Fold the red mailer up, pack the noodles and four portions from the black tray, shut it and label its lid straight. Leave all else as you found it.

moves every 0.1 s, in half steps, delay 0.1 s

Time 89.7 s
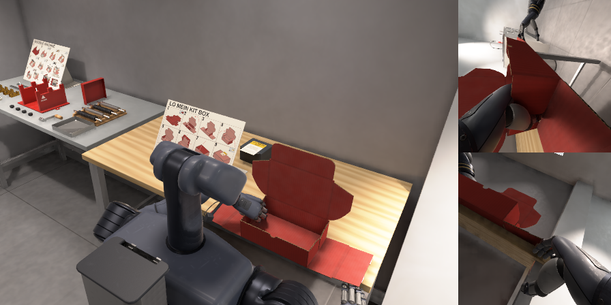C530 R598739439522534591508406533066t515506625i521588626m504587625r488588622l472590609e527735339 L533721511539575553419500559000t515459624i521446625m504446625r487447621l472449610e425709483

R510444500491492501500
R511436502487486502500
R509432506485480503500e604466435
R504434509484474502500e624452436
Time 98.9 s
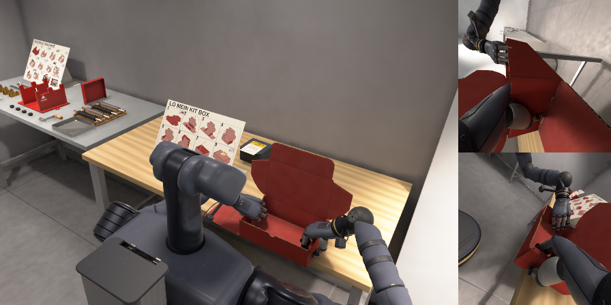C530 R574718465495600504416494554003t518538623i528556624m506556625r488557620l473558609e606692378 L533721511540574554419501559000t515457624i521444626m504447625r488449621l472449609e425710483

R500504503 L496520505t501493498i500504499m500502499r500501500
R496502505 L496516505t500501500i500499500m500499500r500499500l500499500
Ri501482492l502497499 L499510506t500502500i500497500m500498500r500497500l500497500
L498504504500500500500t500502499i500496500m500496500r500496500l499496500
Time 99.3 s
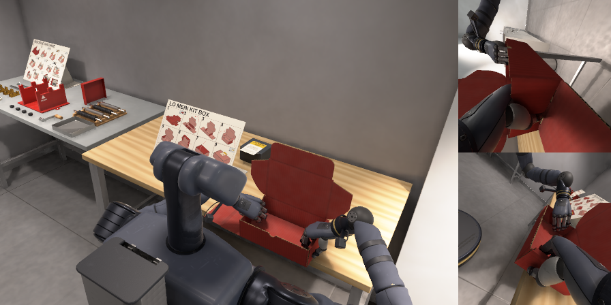C530 R574718464495600503416494554003t516538623i518556624m505556625r488557620l473557609e606692378 L533721511539574554419500559000t515459625i521443626m504446625r488448621l473449609e424710483

R498502504 L494496499498494501500t500506499i500494500m500495500r500493500l500494500
Rl501498499 L491486494492490503500t500516499i500485499m500487500r500491500l500486500
L488476494480494507500t500525499i500480499m500482500r500481500l500479501
L486472495471498508500t500526500i500476500m500480500r500477501l499477501
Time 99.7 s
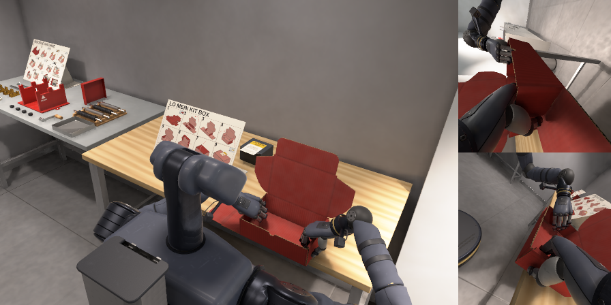C530 R574718465495600503416494554003t516539623i518556624m505556625r488557620l473556609e606692378 L531719510535578552417501555021t515470624i521432625m504436625r488439621l472438609e424709483

L482474496467498509500t500520501m500482501r500481501l499480501
Ri502481492l500499500 L477476492465498506500t500510501i500492500m500487500r500486500l501488500
L478478486467496502500
L484482482467494499500r500495499l501496499
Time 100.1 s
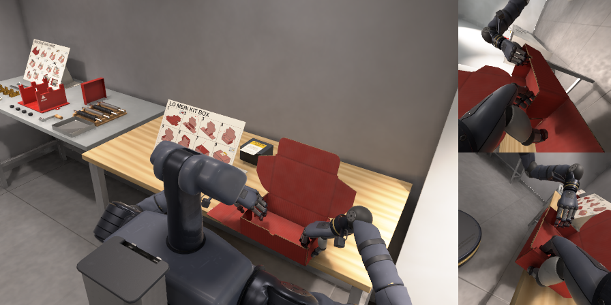C530 R574718465495600503416494554003t516539623i518557625m505556625r488557620l473556609e606692378 L527713508531590531416511553065t515493624i521413625m504414625r488415622l472413610e426705487

L498486477468496496500r500498500l500497499
L514488475469496491500
L527490476472492485500
L530488481475490486500
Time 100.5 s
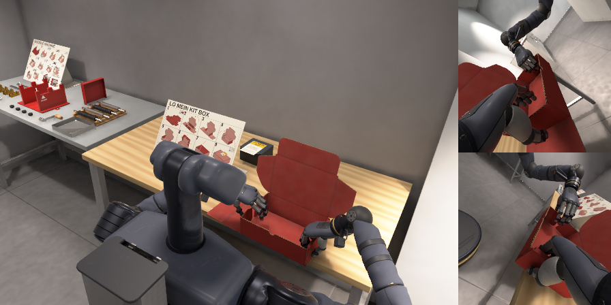C530 R574718465495600503416494554003t516539623i519557625m505556625r488557620l473556609e606692378 L528710502535593511415527545066t515493624i521413625m504413625r487412622l473411609e426706486

L515480487480494490500
L506466495484498494500
L524446495484502499500
L553440494483506500500
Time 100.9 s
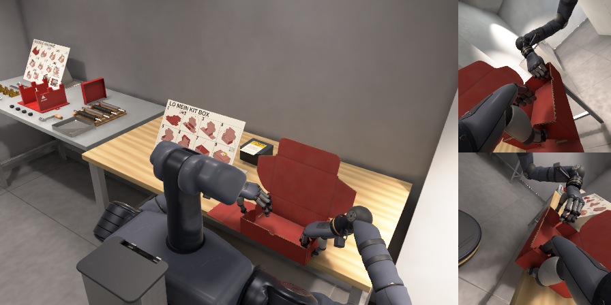C530 R574718465496600503416495554003t516539623i519557625m505556625r488557620l473556609e606692378 L532704499541591499415538537066t515494624i521413625m504413625r487412622l473411609e429708485

L576460497484508494500
L588486499482508486500
L589502497483508483500
L590508492484508484500
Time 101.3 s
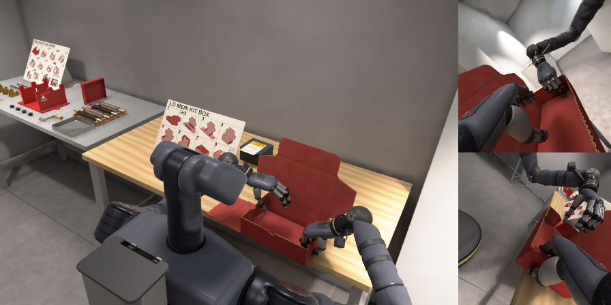C530 R574718465495600503416494554003t516539623i519557625m505556625r488557620l473556609e606692378 L548697498546587484420548536066t515494625i521413625m504413625r487412622l473411609e445705488

L587516477489506488500
L582522463495502494500
L574526456e539496489
L566526458e531494492
